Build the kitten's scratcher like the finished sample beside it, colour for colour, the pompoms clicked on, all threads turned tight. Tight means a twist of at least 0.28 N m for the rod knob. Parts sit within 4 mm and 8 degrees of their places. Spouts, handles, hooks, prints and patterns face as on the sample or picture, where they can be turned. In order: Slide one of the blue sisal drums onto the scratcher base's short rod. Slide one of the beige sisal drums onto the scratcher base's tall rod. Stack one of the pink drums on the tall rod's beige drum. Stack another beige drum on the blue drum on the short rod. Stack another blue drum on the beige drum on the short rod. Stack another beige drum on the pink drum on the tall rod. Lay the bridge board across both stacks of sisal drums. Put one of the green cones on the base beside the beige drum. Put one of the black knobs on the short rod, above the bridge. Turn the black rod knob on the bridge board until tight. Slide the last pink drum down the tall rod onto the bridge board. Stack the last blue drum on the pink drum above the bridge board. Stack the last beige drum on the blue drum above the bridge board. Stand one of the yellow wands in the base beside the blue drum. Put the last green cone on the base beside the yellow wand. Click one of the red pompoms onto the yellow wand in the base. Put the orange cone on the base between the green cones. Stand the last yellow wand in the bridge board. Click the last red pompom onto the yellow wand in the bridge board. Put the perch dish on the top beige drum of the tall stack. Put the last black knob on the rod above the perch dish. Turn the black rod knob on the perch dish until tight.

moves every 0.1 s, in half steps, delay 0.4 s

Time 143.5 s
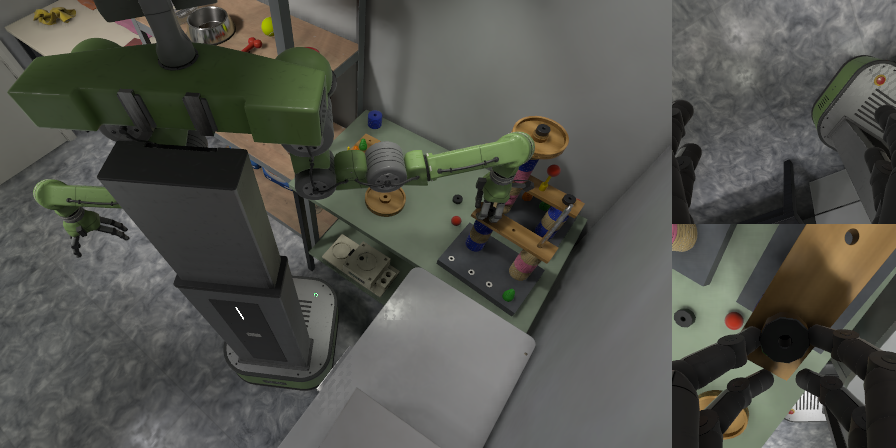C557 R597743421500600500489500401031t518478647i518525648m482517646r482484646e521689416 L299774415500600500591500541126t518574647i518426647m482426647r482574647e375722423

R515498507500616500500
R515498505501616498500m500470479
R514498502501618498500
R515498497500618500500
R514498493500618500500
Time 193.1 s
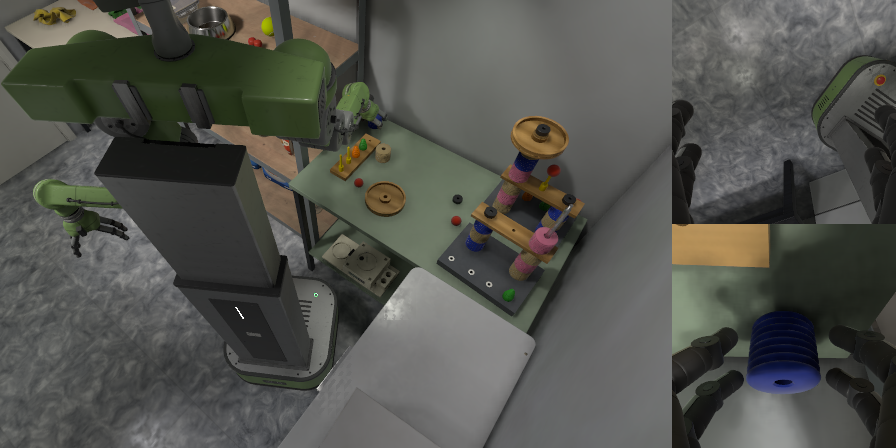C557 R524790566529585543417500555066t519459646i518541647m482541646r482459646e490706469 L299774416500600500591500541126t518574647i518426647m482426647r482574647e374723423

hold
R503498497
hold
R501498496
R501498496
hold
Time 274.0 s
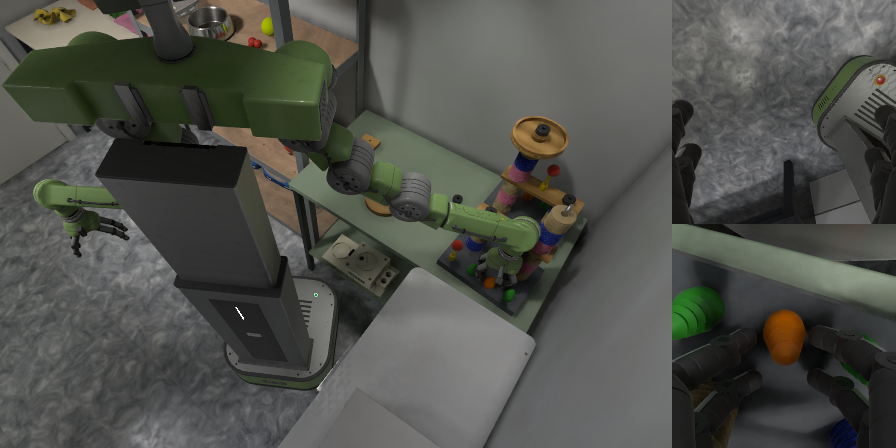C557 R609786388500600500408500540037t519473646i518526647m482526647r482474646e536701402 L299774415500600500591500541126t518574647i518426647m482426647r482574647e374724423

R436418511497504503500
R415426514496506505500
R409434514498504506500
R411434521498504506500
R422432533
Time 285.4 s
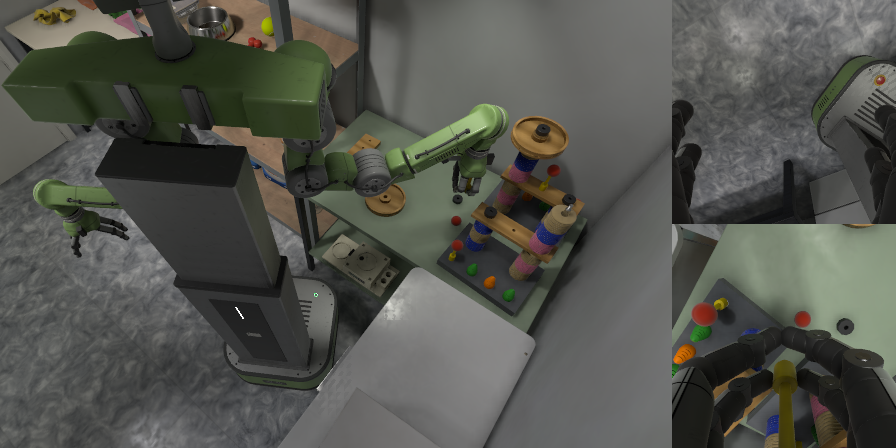C557 R584735434499600501503499600000t519492646i518505646m482516646r482484646e514699420 L299774415500600500591500541126t518574647i518426647m482426647r482574647e374724423

R574516435500528497500
R551530456500520497500
R524536478498512496500
R505528494498506496500
hold
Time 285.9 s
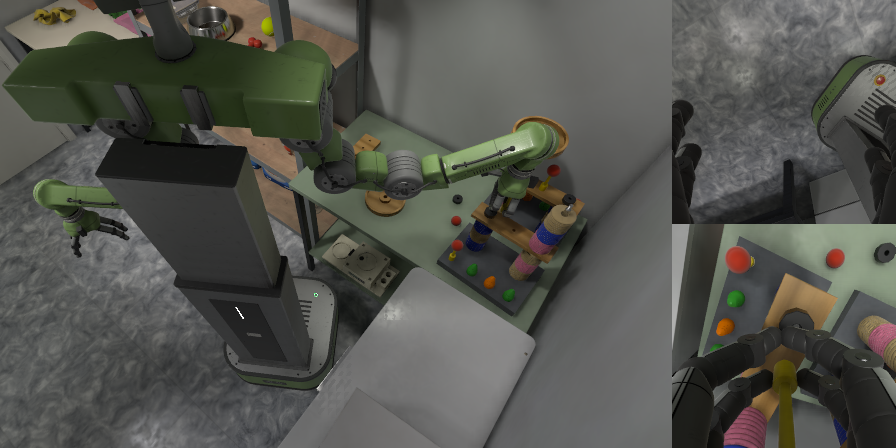C557 R605732415499600500530500595000t519492646i518505646m482516646r482484646e533695413 L299774415500600500591500541126t518574647i518426647m482426647r482574647e374724423

hold
hold
R499500502
Re494460500
hold
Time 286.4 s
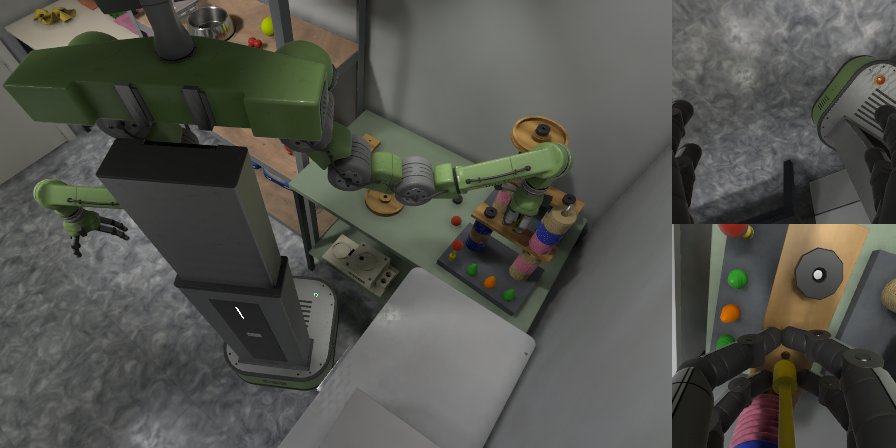C557 R613739408500600500540500592000t519492646i518505646m482516646r482484646e538696411 L299774415500600500591500541126t518574647i518426647m482426647r482574647e374724423

R495498503
R495498503e492462501
hold
Re494458500
Re494458500
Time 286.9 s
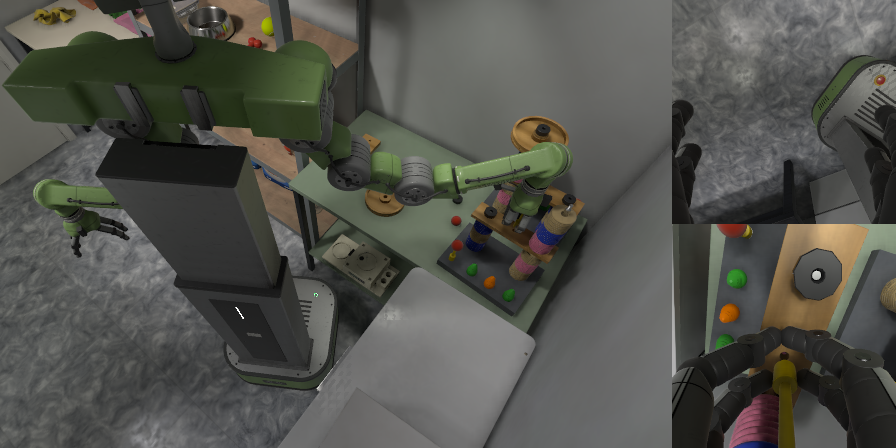C557 R613739408500600500540500592000t519492646i518505646m482516646r482484646e538697411 L300774415500600500591500541126t518574647i518426647m482426647r482574647e374724423

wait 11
R498506499503500503500
R500512497506500505500
R500516497
R498512499
R497506500
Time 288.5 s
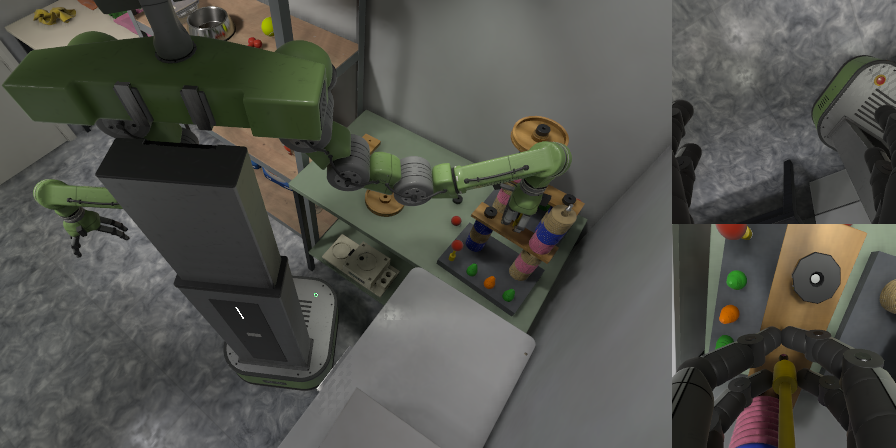C557 R612739409500600500540500592000t519492646i518505646m482516646r482484646e538697411 L299774415500600500591500541126t518574647i518426647m482426647r482574647e374724423

R499500502
hold
hold
hold
hold
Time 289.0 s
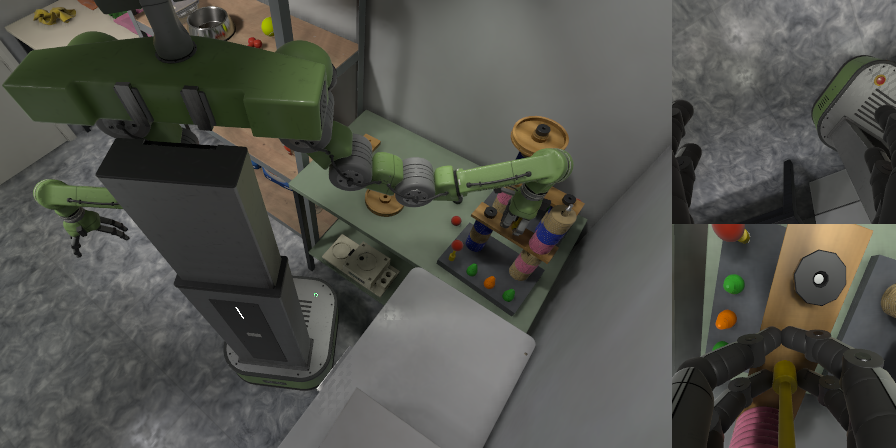C557 R613742409498600503540498592000t519492646i518505646m482516646r482484646e539697410 L300774415500600500591500541126t518574647i518426647m482426647r482574647e374724423

hold
R496498499
hold
hold
hold
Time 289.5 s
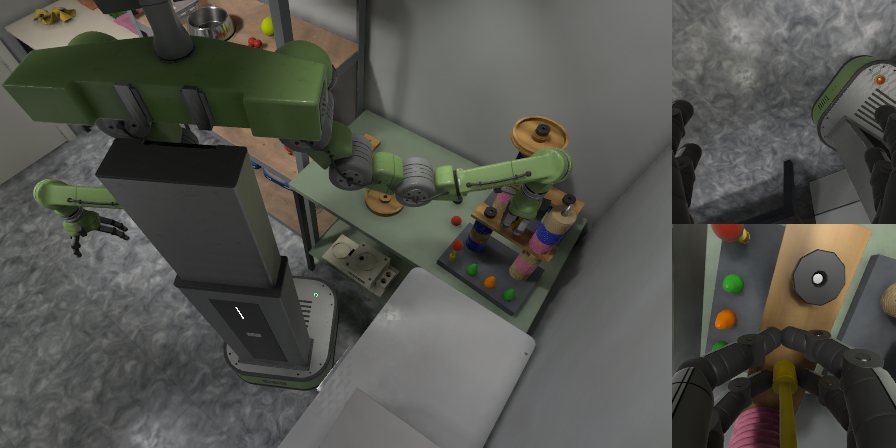C557 R613742409498600503540498592000t519492646i518505646m482516646r482484646e539697410 L299774415500600500591500541126t518574647i518426647m482426647r482574647e374724423

R498500499498500499500
R498502499497500497500
R497504500497500497500
R499504502497500497500
R497508500
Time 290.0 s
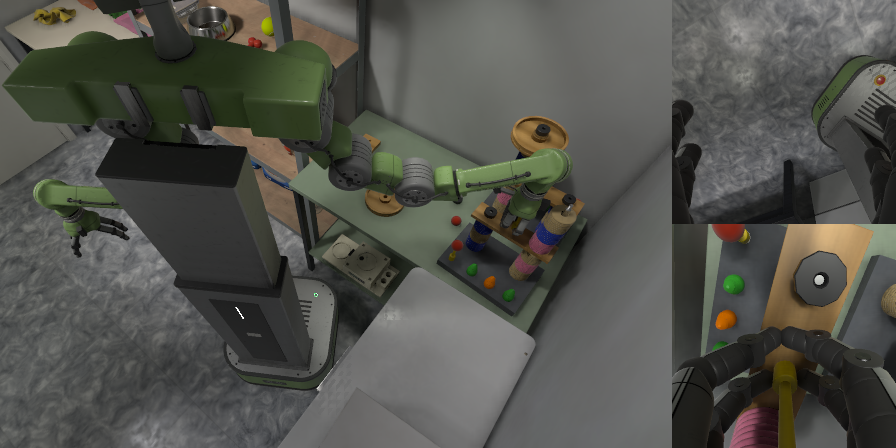C557 R612742409498600503540498592000t519492646i518505646m482516646r482484646e539697410 L299774415500600500591500541126t518574647i518426647m482426647r482574647e374724423

R497510500
hold
hold
hold
hold
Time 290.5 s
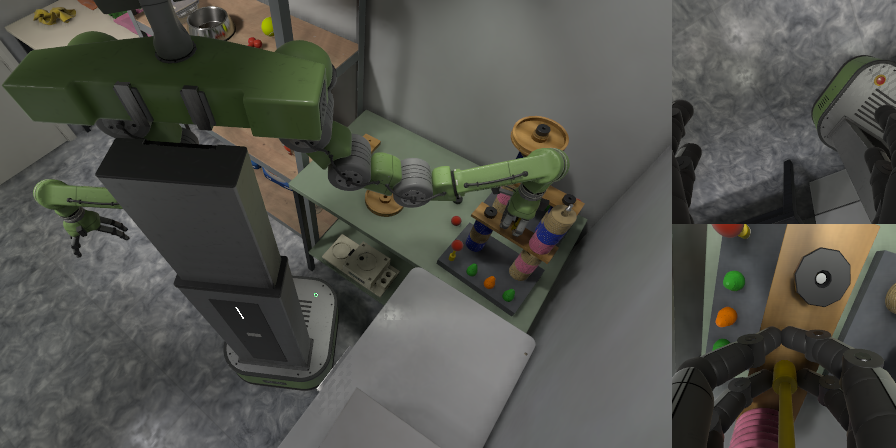C557 R613744408500600500540500592000t519492646i518505646m482516646r482484646e538698411 L299774415500600500591500541126t518574647i518426647m482426647r482574647e374724423

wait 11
R497500500t500501500i500498499
R497502500t500496500i500504500m500499499r500501499
Rt500490501i500512501m500503500r500497500
Rt500488501i500515501m500505501r500495501
Rm500505501r500495501
Rt500496500m500503500
hold
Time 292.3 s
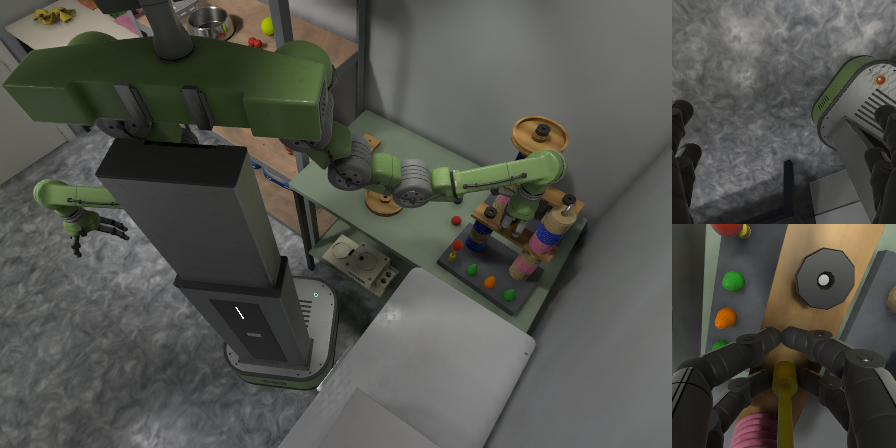C557 R612745408500600500540500592001t519490646i518507646m482516646r482484646e537699411 L299774415500600500591500541126t518574647i518426647m482426647r482574647e374724423

R500494500t500498500i500502500m500501500r500498500
R500480500t500493500i500507500m500506500r500493500
R497464500t500494500m500506500
R497454500
R497446500
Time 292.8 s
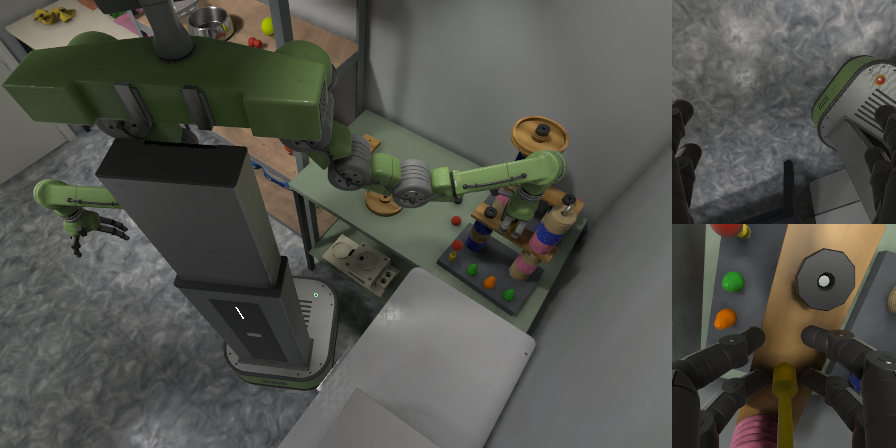C557 R612745408500600500540500592026t519479647i518521647m482521646r482479647e537699411 L299774415500600500591500541126t518574647i518426647m482426647r482574647e374724423

R498428499
R495418503
R472432518498500499500
R442462537497500497500
R422500554493500489500
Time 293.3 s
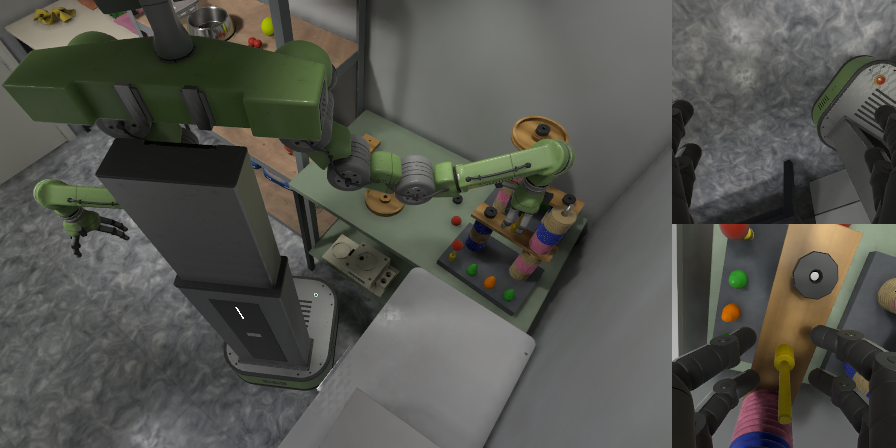C557 R612735408500600500540500592039t519473647i518527647m482527647r482473647e539696411 L299774415500600500591500541126t518574647i518426647m482426647r482574647e374724423

R415522562490500478500
R417540569488500474500
R425548570488500474500
R436560572488500474500
R452568572488500474500
